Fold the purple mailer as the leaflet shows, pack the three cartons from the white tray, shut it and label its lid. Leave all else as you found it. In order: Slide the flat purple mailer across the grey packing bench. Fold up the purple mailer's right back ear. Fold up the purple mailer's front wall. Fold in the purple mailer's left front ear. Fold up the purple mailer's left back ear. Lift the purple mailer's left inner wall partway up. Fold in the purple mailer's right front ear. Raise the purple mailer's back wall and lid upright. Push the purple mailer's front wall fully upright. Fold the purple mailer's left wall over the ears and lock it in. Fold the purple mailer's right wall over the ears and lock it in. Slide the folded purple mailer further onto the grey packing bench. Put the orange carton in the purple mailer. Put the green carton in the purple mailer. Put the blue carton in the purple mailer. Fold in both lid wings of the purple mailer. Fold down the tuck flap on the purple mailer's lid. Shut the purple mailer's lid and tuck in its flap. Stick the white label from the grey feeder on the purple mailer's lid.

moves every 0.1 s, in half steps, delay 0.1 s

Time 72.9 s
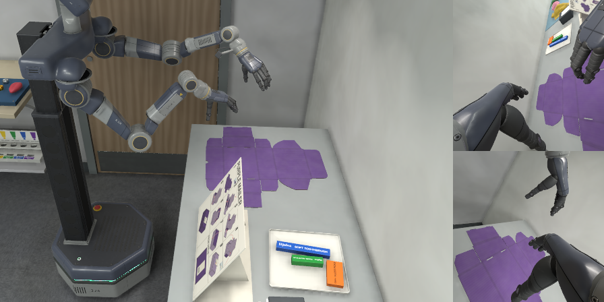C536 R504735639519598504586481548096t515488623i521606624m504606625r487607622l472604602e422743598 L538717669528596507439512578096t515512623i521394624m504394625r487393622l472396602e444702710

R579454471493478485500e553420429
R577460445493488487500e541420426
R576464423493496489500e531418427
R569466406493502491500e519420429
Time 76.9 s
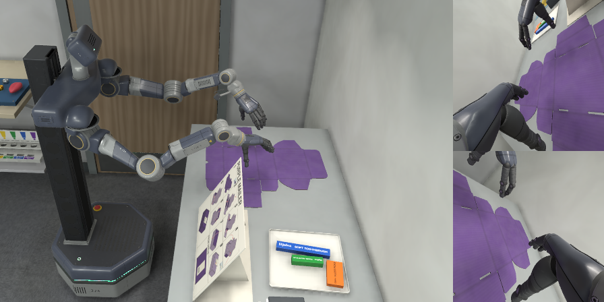C536 R540766601536593493577475559096t515488623i521606624m504606625r487607622l472604602e436753564 L538768669527596507439512578096t515512623i521394624m504394625r487393622l472396602e444752710

R496510500e504516504 L496510502
L496500502
hold
hold
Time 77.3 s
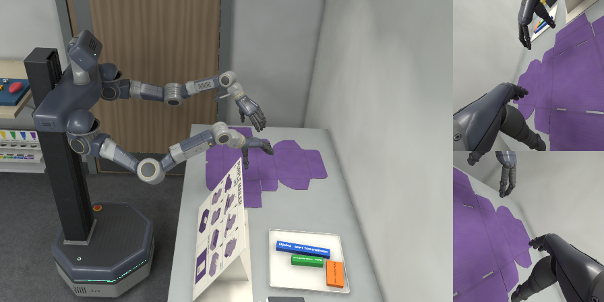C536 R540768601536593493577475559096t515488623i521606624m504606625r487607622l472604602e436757564 L538770669527596507439512578096t515512623i521394624m504394625r487393622l472396602e444756710

hold
hold
R498500502 L498500500i499500500m500507500r500502500
Li497500500m500533494r500520501l501508504
Li495500500m501555473r501552487l503537506
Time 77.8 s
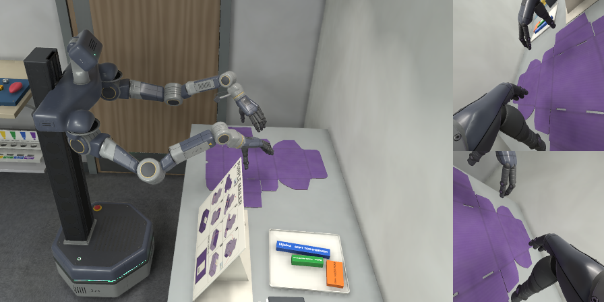C536 R540768601536593493577475559096t515488623i521606624m504606625r487607622l472604602e436757564 L538770669527596507439512578096t515512623i521394624m504398625r487395622l472396602e444756710

Li495500500m502551457r502562457l507561486
Lm502528461r502542447l506554460
Lr502514461l505527456
Lm500503491r501501487l501504474
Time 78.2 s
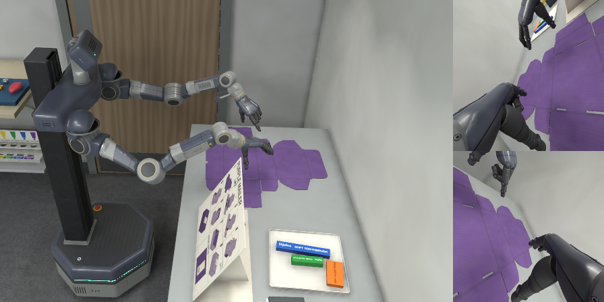C536 R540768601536593493577475559096t515488623i521606624m504606625r487607622l472604602e436757564 L538770669527596507439512578072t515512623i515395624m506456582r489460576l479461579e444756710

Lm500501494r500500498l500500491
Lm500500496r500500498
Rm500498500 Ll500500498
Ri498500500m500481499r500489501l500498501 Lr500500498l501500498
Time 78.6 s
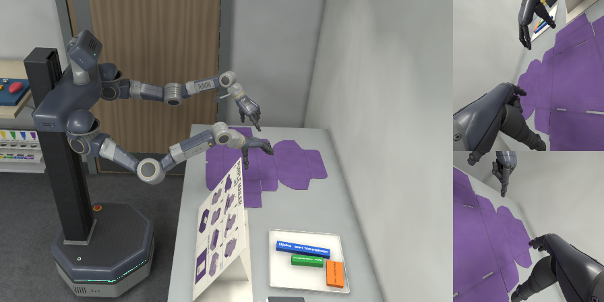C536 R540768601536593493577475559096t515488623i521606624m504606625r487607622l472604602e436757564 L538770669527596507439512578072t515512623i515395624m506457575r490460568l479462563e444756710

Ri496500500m500456485r500458494l502476507 Lr500500498
Ri495500500m502445462r502437467l506446496 Ll500500498
Rm502459456r503449447l507439468
Ri498500500m502482469r502476456l504462454
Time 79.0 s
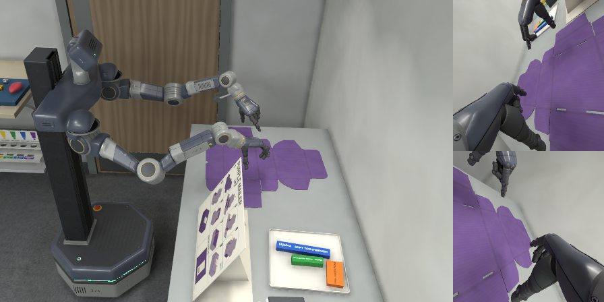C536 R540768601536593493577475559076t515488623i517605624m505553600r488551603l476563606e436757564 L538770669527596507439512578072t515512623i515395624m506457575r490460566l479462561e444756710

Rr501496479l502489463 Ll500499499
Rm500499493l500500484
Rr500501495l501501494
Rr500501496l500500498
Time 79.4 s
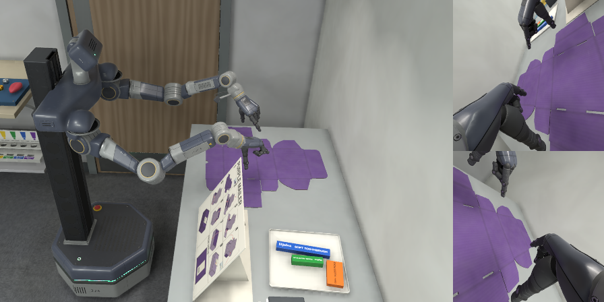C536 R540768601536593493577475559072t515488623i516605624m506544576r490539570l479539561e436757564 L538770669527596507439512578072t515512623i515395624m506457575r490460566l479461559e444756710

Rr500500498
Rr500500499
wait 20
R520518484501506492500t500508501i500492501 L521516510497492490500
R541538466504514482500t500512501i500489501 L544534522494484477500
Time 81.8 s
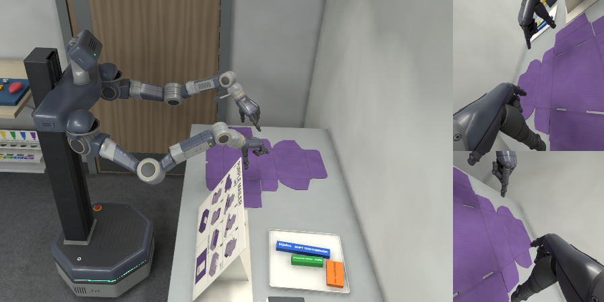C536 R541768601537593492577474559071t515488623i516605624m506543575r490540566l478539560e436757564 L539770669529596507439513578072t515512623i515395624m506457575r490460566l479461559e444756710

R552550455506516478500t500508501 L554544527492482475500
R555550453504518476500t500506500i500494500 L556542525492482473500
R548546458504516476500t500504501i500495501 L550540523492482475500
R539542466504514480500t500511501i500489501m500500498r500501498l501500498 L542538522494484477500
